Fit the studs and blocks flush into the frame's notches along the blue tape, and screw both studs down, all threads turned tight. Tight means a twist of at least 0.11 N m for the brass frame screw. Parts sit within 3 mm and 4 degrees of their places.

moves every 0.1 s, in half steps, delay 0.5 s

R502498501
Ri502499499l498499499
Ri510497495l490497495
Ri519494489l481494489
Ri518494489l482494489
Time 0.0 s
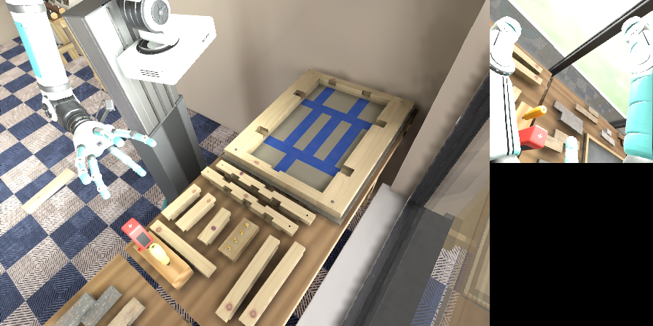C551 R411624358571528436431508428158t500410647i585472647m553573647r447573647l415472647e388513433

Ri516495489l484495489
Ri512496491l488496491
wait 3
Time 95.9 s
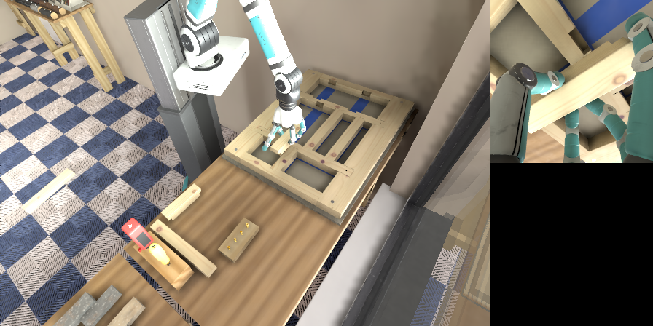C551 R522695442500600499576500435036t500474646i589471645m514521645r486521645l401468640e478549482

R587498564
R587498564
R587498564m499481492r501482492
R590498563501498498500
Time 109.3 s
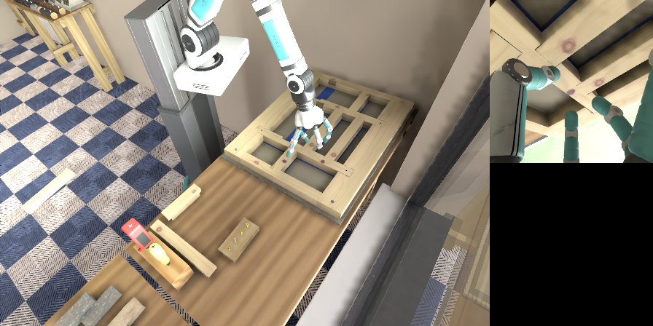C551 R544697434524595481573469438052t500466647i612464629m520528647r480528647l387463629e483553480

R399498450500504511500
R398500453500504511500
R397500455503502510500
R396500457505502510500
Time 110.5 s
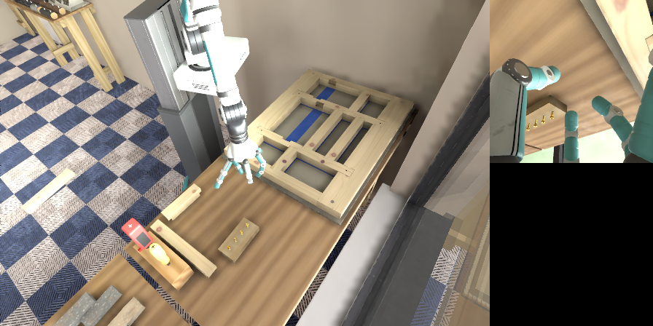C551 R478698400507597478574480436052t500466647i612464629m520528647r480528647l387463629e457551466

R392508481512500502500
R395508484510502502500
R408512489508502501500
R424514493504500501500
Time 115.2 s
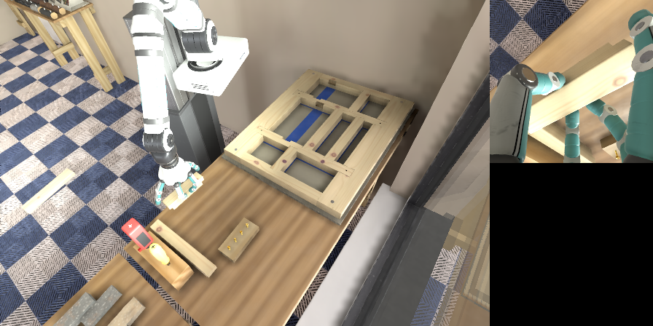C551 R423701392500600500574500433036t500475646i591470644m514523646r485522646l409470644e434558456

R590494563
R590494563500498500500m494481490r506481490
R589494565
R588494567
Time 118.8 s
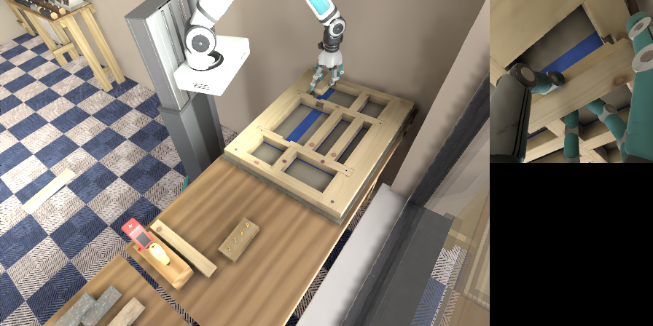C551 R573700529500600499578500437036t500474646i590471645m515521645r485521645l411471645e505562521

R494496498
hold
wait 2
R498504499502500501500
R498510499503502503500
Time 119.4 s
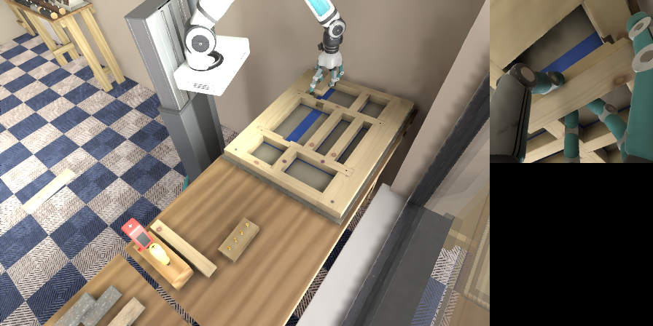C551 R573700529500600500578500437036t500473646i590471645m515521645r485521645l411471645e505562520

R496510499
R496506499500500500500
R498508499t500524487m499481492r501481492
R498512499
R498516499
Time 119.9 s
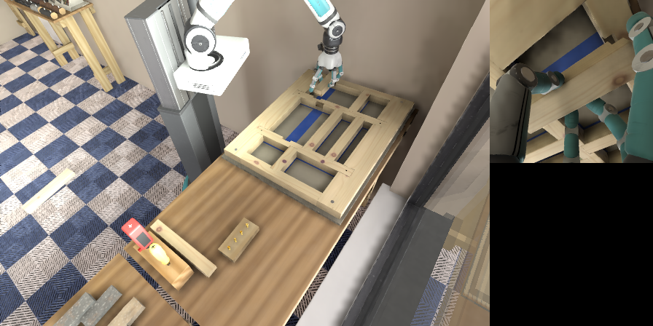C551 R573701529500600500578500437036t500473646i590471645m515521645r485521645l411471645e505562520

R498518499
R500516500
R501510498
R500502500
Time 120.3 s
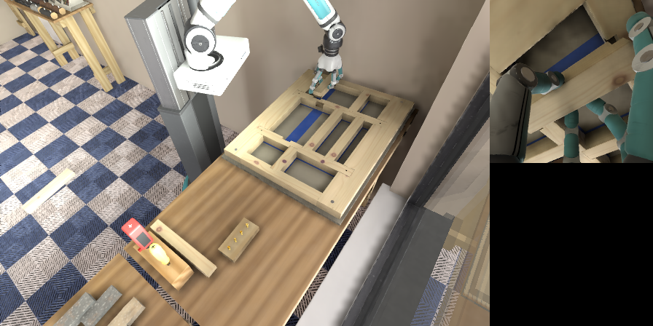C551 R573704529499600501577501437036t500473646i590471645m515521645r485521645l411471645e507564520

R497500501
R495500502t500525486m500482493
R494500500
hold
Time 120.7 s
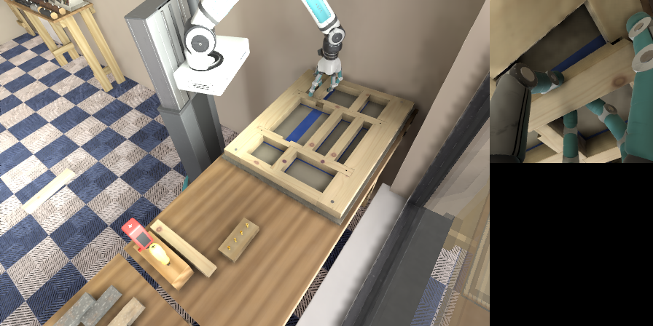C551 R573707529499600501577501437036t500473647i590471645m515521645r484520645l411471645e509566520

R497500497
hold
R499500497
R500498500
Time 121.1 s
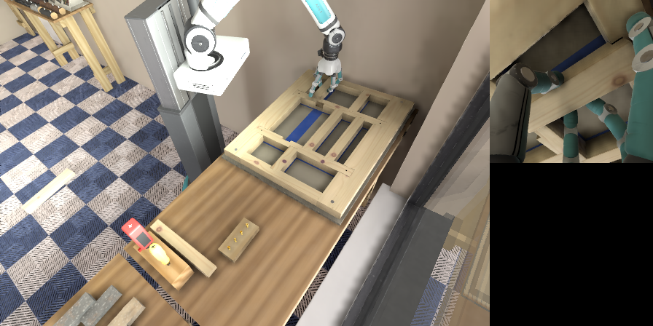C551 R573708529499600501578501437036t500473647i590471645m515521645r484520645l411471645e509566521

R499498502
hold
R498500499m500482493r500482493
hold
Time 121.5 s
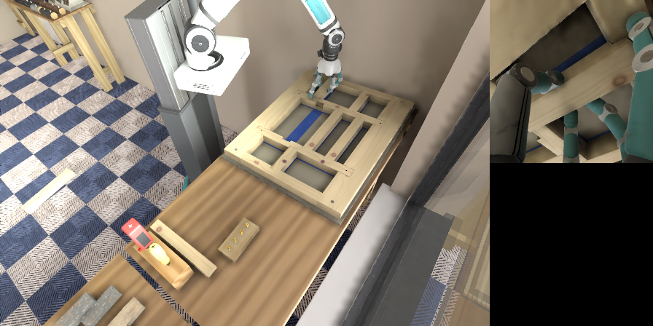C551 R573708529499600501578501437036t500473647i590471645m516520645r485520645l411471645e509566521

hold
hold
R498500499t500521490i499500501m504486496r497486496
R498504499t500517492m504490497r497489497
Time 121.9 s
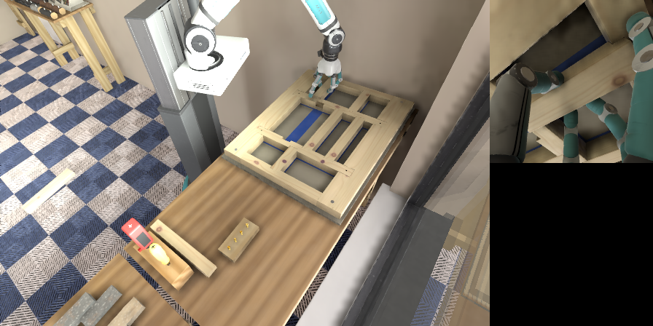C551 R573709529499600501578501437036t500473647i590471645m516520645r485520645l411471645e509567521

R498508499t500514494m503492498r497492498
R498508499t500512495m503494499r498494499
R497510501t500510496m503496499r498495499
R497514501t500507497i499501500m502497499r498497499
Rt500503499i499500500m500499500r500499500l501500500
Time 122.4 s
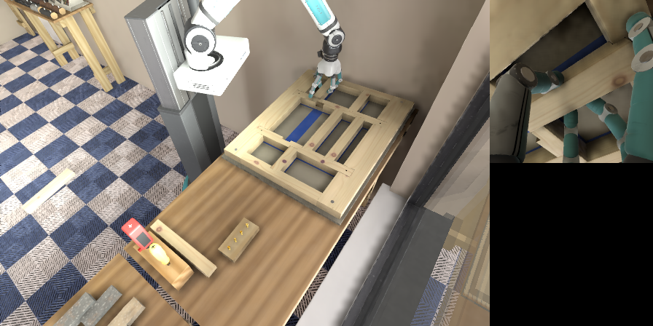C551 R573709529499600501578501437037t500473647i589471645m516521646r484521646l411471645e510567521

Rt500499500i500500501m500499500r500499500
Ri499500501m501500500r500500499
Ri500501500m501500500r500500499
Rt500500499i500501500m501501500r499501500l501501501
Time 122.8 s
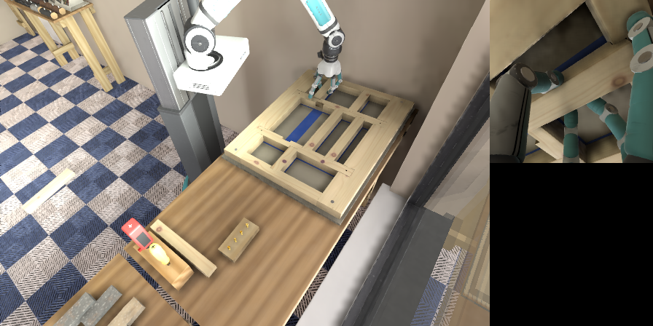C551 R573710529499600501578502437038t500472647i590470645m517522646r484522646l409470644e510568520

Rt500498499i500501500m502503499r498503500
hold
Rm501501500r499501500l503501502
Ri500502501l504501503
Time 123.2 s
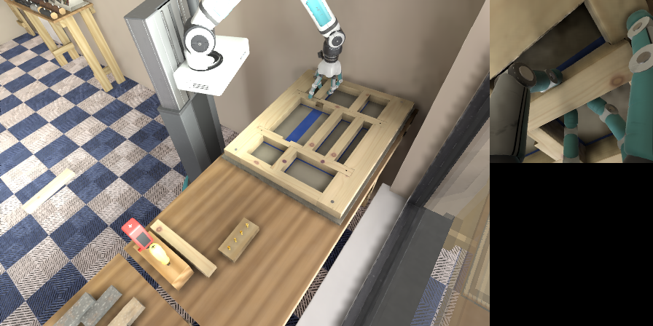C551 R573710529499600502578502437041t500470648i590469645m517522646r483522646l408470643e511568520

Rl505502503
hold
Rl505502503
Rl506502503
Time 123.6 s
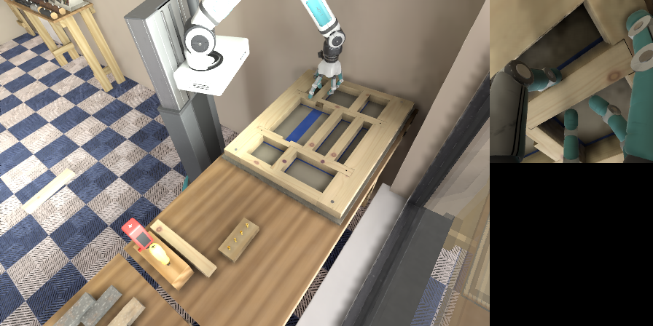C551 R573710529499600502578502437045t500468647i590469644m518524645r482524646l407470643e511568520

hold
Ri499502500
R494502498
R494490498i499503501l506502503
R496468499l506502503
R496448499i499501501
R496450499i510496494m500501500r500501500l489497494
R496468500i513494492l483495490
R498484499i514494491l484495491
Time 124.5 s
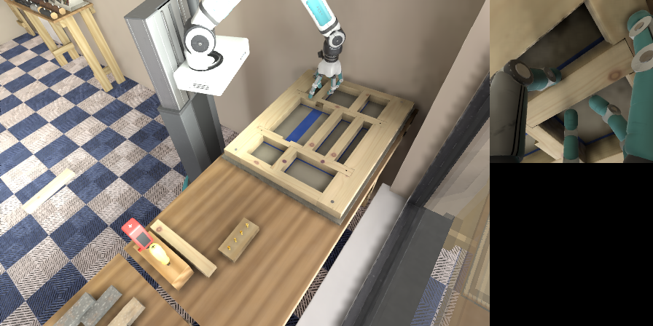C551 R573710529498600502578502437046t500468647i591470644m519524646r482524646l410470645e510568520

Ri512495491m500501501r499501501l487496491
Ri511497491l490497492
Ri508498493l491497493
B500499500
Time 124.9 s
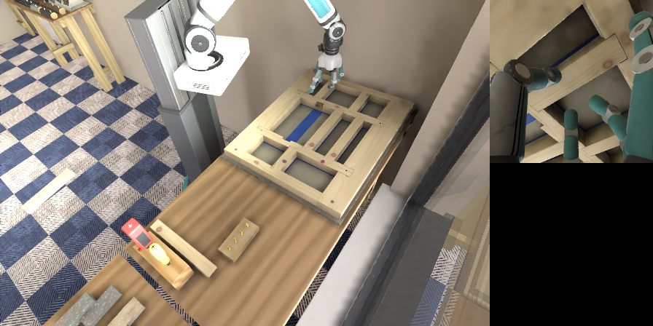C551 R573701529499600501577501437046t500468647i594470643m518525646r482525646l409470644e506563520

Ri502499498l496499497 B497491500
R496498499 B493476500
B489462500
B487455500
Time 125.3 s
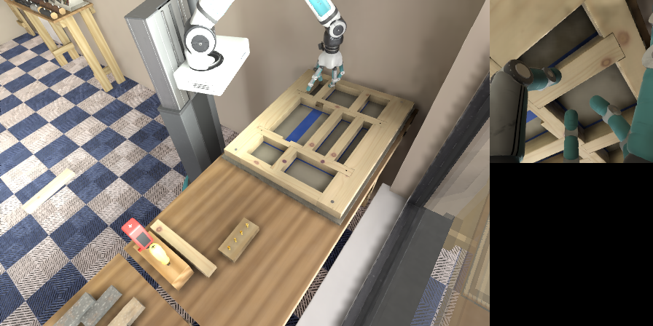C551 R573700529499600501577501437048t500468647i609465632m519526647r481526647l393465633e505562520

B488458500
B491470500
B496486500
hold
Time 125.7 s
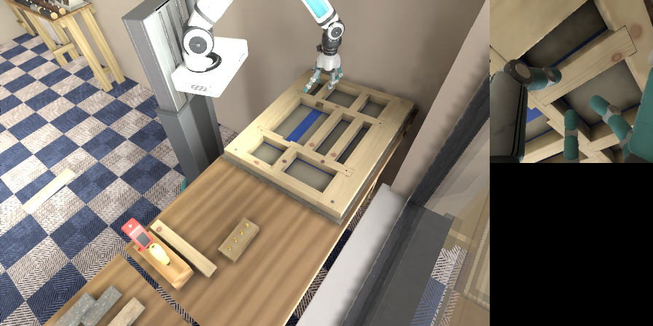C551 R569700524499600500578501437048t500468647i612464629m519526647r481526647l387464629e502562516

hold
hold
hold
hold
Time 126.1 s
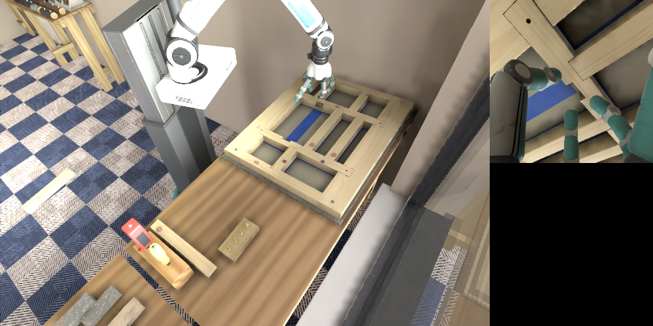C551 R558700510499600501577501437048t500468647i612464629m519526647r481526647l387464629e491562502

hold
hold
hold
R491498484t500499500m501501500r500501500
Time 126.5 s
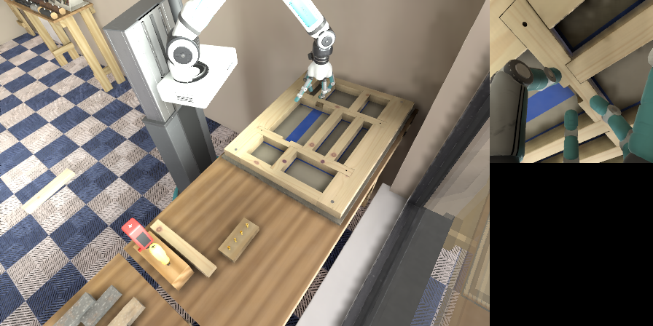C551 R559700512499600501577501437048t500468647i612464629m519526647r481526647l387464629e491562502

R482498468501502498500
R474496450499504497500
R465496434500506496500
R455498419498510493500
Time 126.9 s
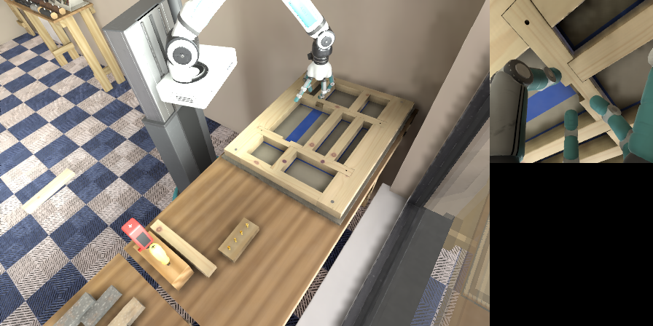C551 R559700511499600501577501437048t500468647i612464629m519526647r481526647l387464629e491562502

R449498406497516490500
R446498403495522490500
R445498403492524486500
R442500404490526486500
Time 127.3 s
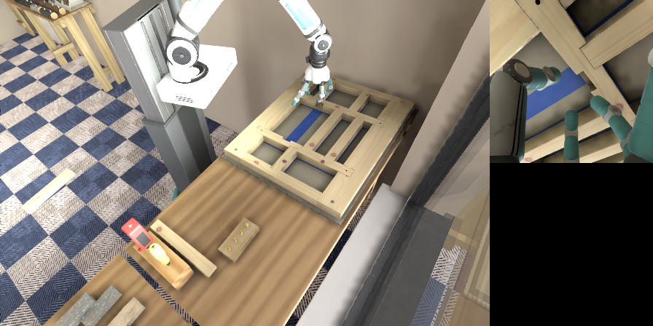C551 R555700503500600501576500435050t500467647i612464629m519527647r481527647l387464629e489560499

R441498406490526486500
R441498406490526488500
R440498409489526489500
R445500420490522492500
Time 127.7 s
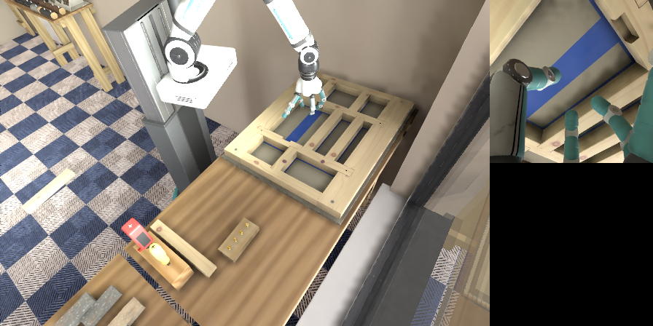C551 R544700483507600498567494426050t500467647i612464629m519527647r481527647l387464629e482554491

R454498429490520492500
R458498435491520495500
R458496440491518495500
R458496442491516497500
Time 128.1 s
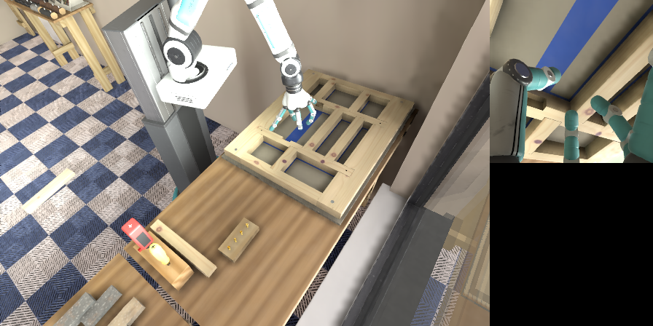C551 R532700463516598489550482415050t500467647i612464629m519527647r481527647l387464629e475550483

R460496442491516497500
R455498436491520497500
R449498430491522497500
R441498423490524498500
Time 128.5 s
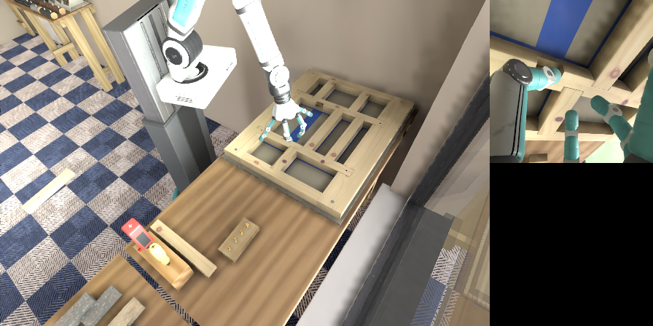C551 R522700448519596481536475410050t500467647i612464629m519527647r481527647l387464629e470548478

R437500417489526500500
R433500415491526501500
R431500415491526501500
R430500414493528502500
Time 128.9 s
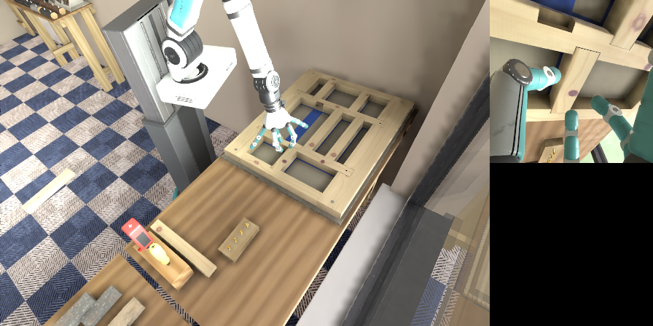C551 R513700434518594472523468408050t500467647i612464629m519527647r481527647l387464629e467548473

R427500415495528502500
R426500417496528505500
R426498419496526505500
R427500420499526504500
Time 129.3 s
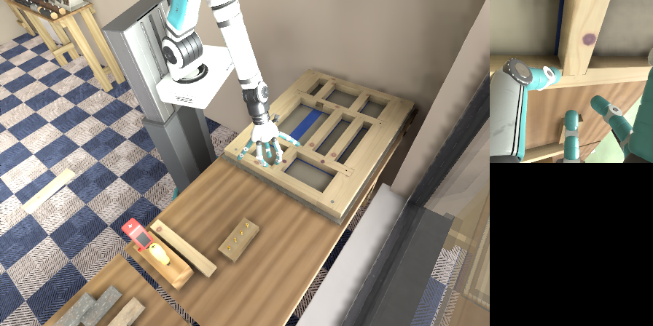C551 R499700416513592463506462407050t500467647i612464629m519527647r481527647l387464629e463548466

R425500421501528503500
R425498421503528503500
R422498422503526503500
R422498422506526502500
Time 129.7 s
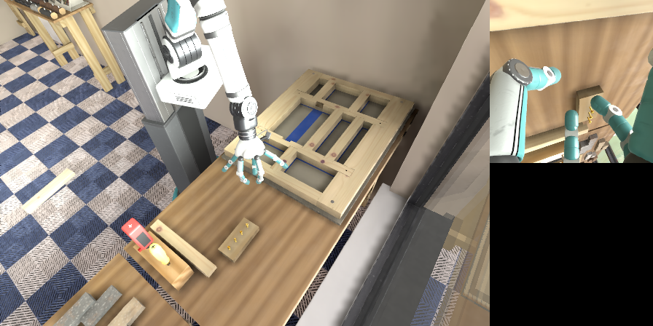C551 R483700398502591459488459409050t500467647i612464629m519527647r481527647l387464629e458550458

R422500424506526502500
R422500424506526500500
R419500425508526501500
R417500426506524500500
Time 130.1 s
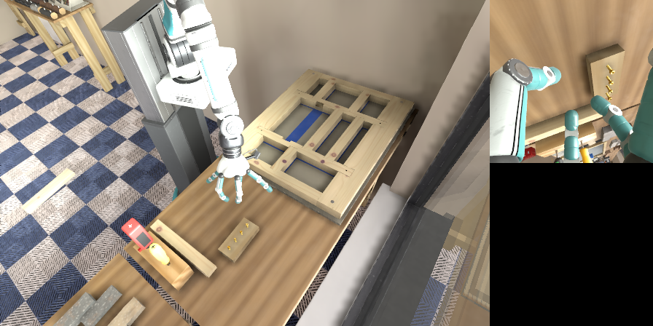C551 R467701381493592461470461413050t500467647i612464629m519527647r481527647l387464629e452553449

R418500429506522500500
R422500435504516500500
R434500443503510499500
R446500456500506500500
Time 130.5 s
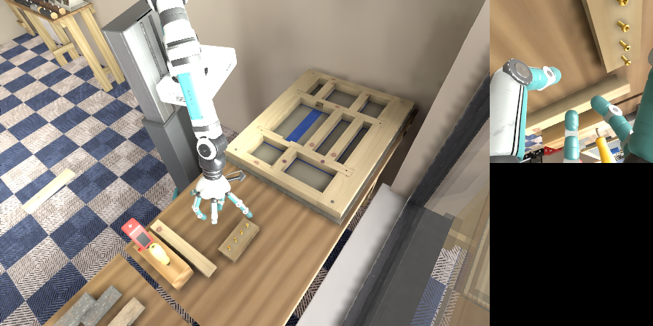C551 R450701364485594468454465418050t500467647i612464629m519527647r481527647l387464629e445557440

R460502470500504500500
R475500482
hold
hold
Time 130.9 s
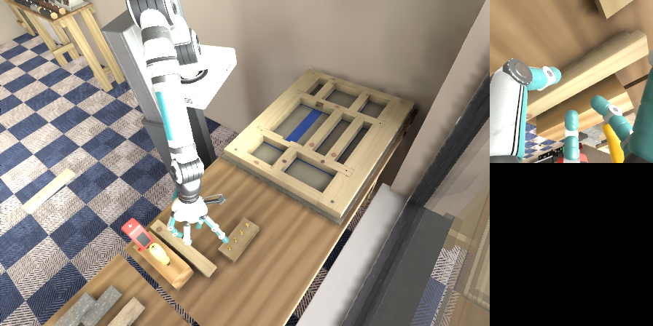C551 R432702349482595475443469424050t500467647i612464629m519527647r481527647l387464629e437564431

hold
hold
hold
R502500505
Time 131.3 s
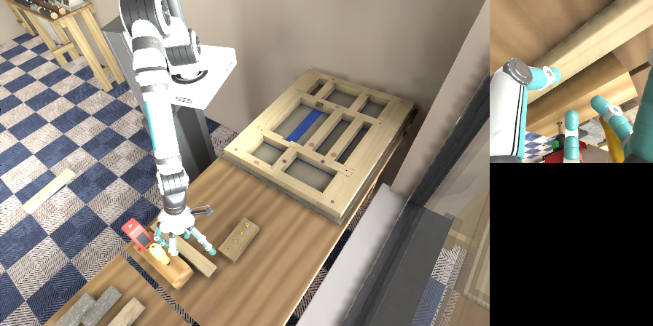C551 R425702343481595476441470425050t500467647i612464629m519527647r481527647l387464629e433568427

hold
hold
hold
R509498505t500501500m499499500r500499500
R522500510502500501500
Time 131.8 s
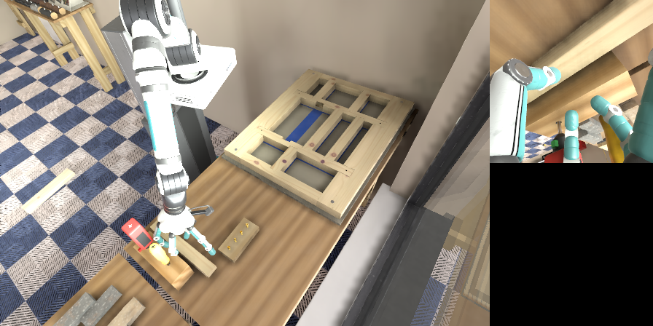C551 R425702343481595476441469425050t500467647i612464629m519527647r481527647l387464629e433568427

R544502514508500501500
R561504514516502502500
R571508503525504501500
R573512487530504500500
R556512465530502499500
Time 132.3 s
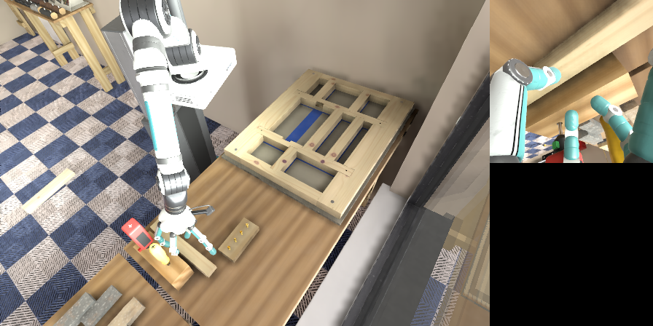C551 R426703344481595476441469425050t500467647i612464629m519527647r481527647l387464629e433568427

R535510451528502500500
R518508445525502501500
R508506445519502501500
R499504444513502499500
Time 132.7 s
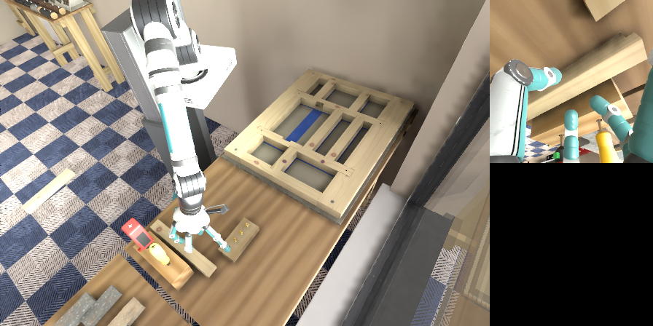C551 R438704346480597487440477423048t500468646i612464629m519526647r481526647l387464629e439571425

R495502456509502499500
R496500471
R497498486
hold
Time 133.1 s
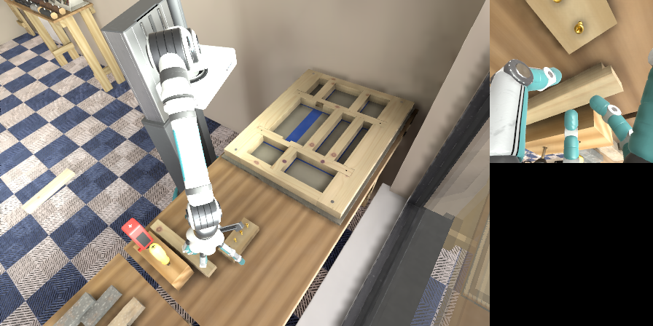C551 R446706338480598506439492421048t500468646i612464629m519526647r481526647l387464629e444589415

R497496501
hold
hold
hold
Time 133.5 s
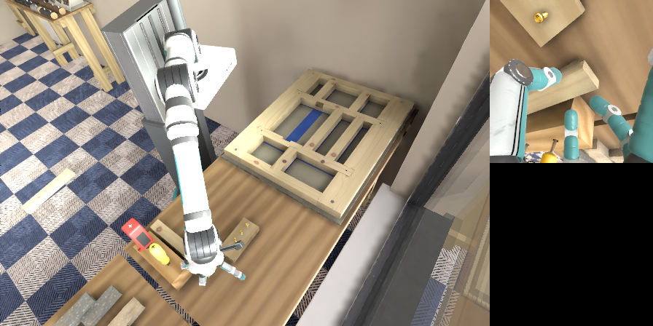C551 R447708328480597517438501422048t500468646i612464629m519526647r481526647l387464629e443607409

hold
R497496503
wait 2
R499498502
hold
R499502502
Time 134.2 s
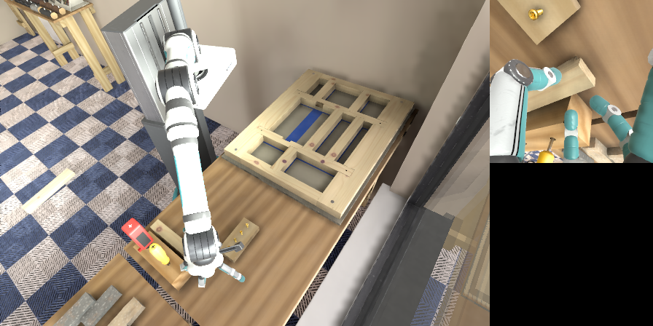C551 R446708326480597516438500422048t500468646i612464629m519526647r481526647l387464629e443607409

R499508502
R499518502
R499528504
R499530504
R499524502
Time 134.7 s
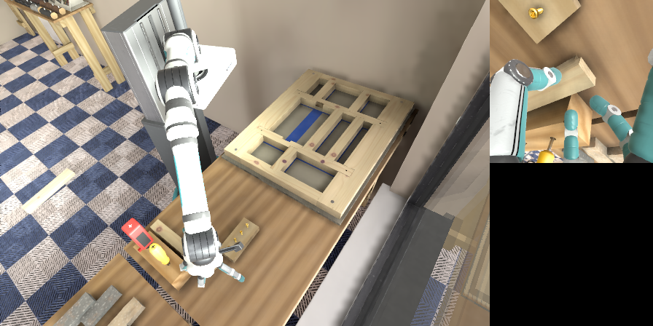C551 R446708326480597516438500422048t500468646i612464629m519526647r481526647l387464629e443607409

R499516502
hold
hold
Rt500501500m499498500r501498500
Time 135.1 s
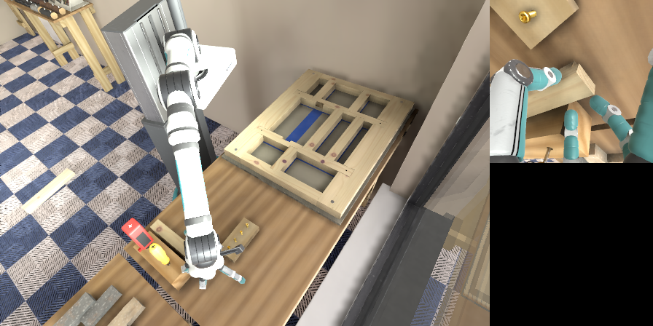C551 R446713326480597516438500422048t500468646i612464629m519526647r481526647l387464629e443610409

Rt500505500m497495500r504496500
Rm497495500r504496500
Rt500505500m496495500r504495500
Rt500499500m499499500r502497500
Rt500508496i499500502m495493496r504493496l501500501
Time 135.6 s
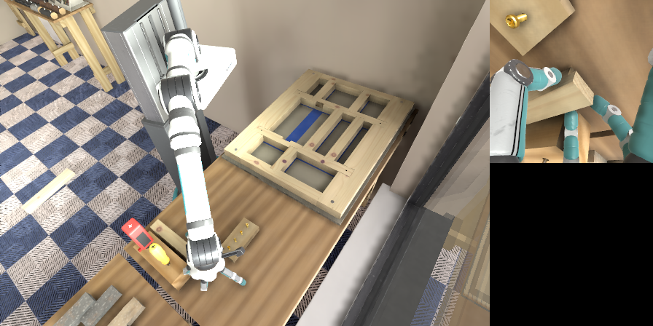C551 R446716326480597516438500422048t500468646i612464629m519526647r481526647l387464629e443613408

Rt500517491i496501504m491487492r508487492l504501503
Rt500525487i494502505m488482489r512483489l507502506
Ri492503507m490483490r510484490
Ri493502505l506502505
Ri496501503r508483491l506502505
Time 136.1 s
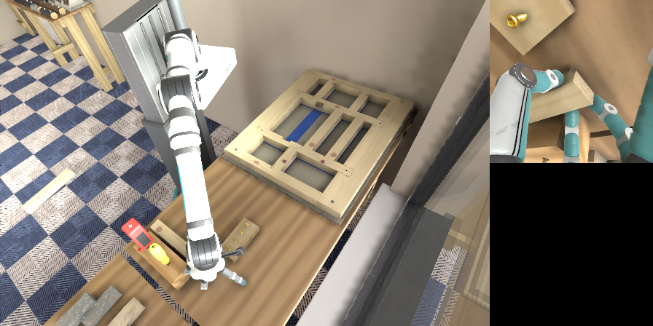C551 R446716326480597516438500422040t500471647i612464629m516523648r484523648l387464629e443613408

Ri498501501m492482491r507483491l506502505
Rl506502504
R500496504i501500499r507482491l503501502
R504496508
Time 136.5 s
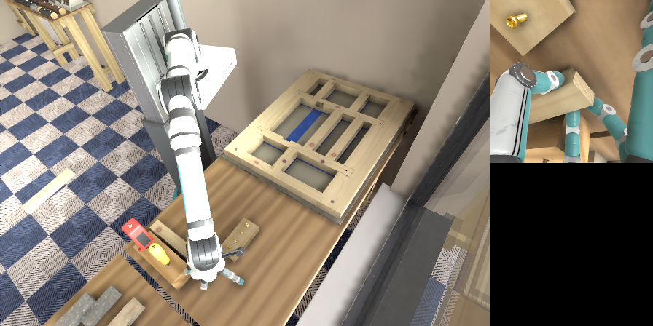C551 R446716326480597516438500422035t500473646i605466636m513521646r487521646l393465634e443613408

R506496513m493482490r506482491l503501502
R512496519
R517496523
R515496523
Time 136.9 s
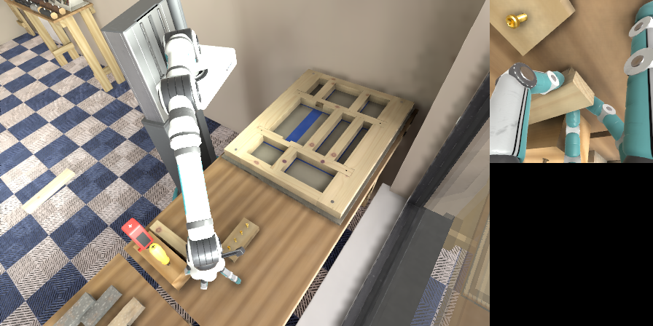C551 R446716326480597516438500422035t500473646i598468641m513521646r487521646l398467639e443613408

R511496517t500518491m494486493r506486493
R505498510t500507497i502499499m498494498r501494498
Rt500499500i501500500m500501500r499500500l499500500
Rr499501500
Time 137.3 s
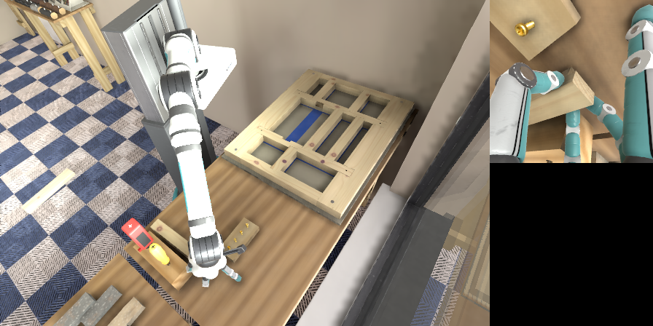C551 R448716328480597516438500422035t500473646i595469643m514520646r487521646l403469642e444610409

Rm500501500
Rt500500499m501500500r499500500
Rt500498500i504498497m503503500r497502500l498499498
Rt500497500m503503500r496503500
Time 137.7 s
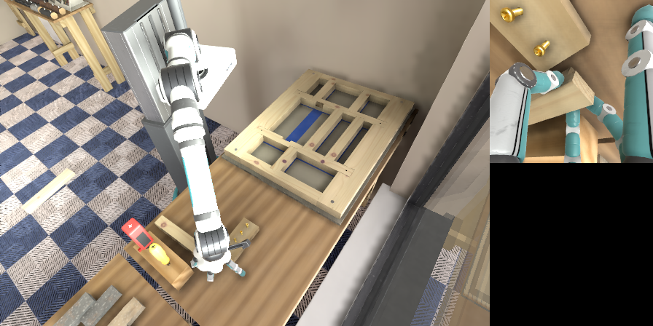C551 R450716332480597516438500422035t500472646i595469643m514521646r487521646l404469642e445606410

Rt500498500r497503500
Ri509497494l493498495
Rt500501500i514496490m501501500r499500500l490497493
Ri511497492m501501500r499500500l489496492
